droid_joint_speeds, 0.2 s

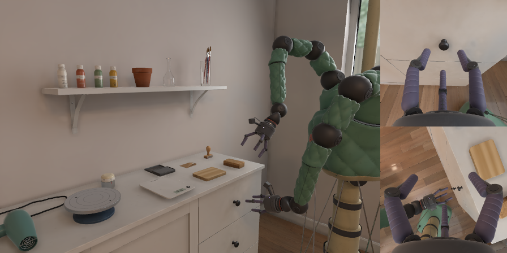R joints -15 33 44 101 18 -34 117, 502 29 400, 58 26 -77, 70 -64 32, 102. L joints 31 91 48 39 110 59 16, 482 1 122, 67 -68 -29, -51 -71 48, 62. Torso joints 414. Camera 787 1218 726, 1 -99 -17, -100 -1 0

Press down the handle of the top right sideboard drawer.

[0.00, 0.00, 0.00, 0.00, 0.00, 0.00, 0.00, 0.00, -0.19, 0.26, -0.19, -0.20, 0.12, -0.05, 0.13, 0.49, 0.000]
